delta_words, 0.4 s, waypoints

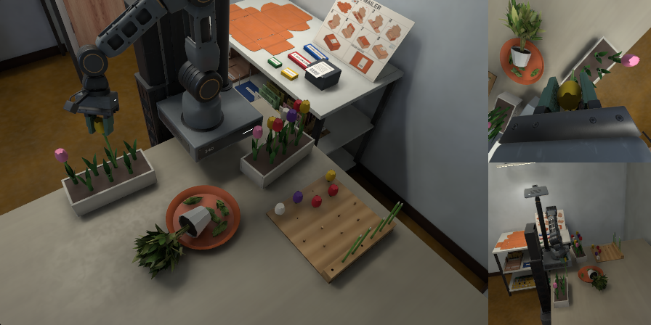R -366 710 698, -3 93 -38, -99 1 11, 34. Base. Camera 1058, 4 77 64, 100 -5 0

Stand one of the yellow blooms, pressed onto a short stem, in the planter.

R left 102 down 2 away 44 cw 4 close 6 B500500500
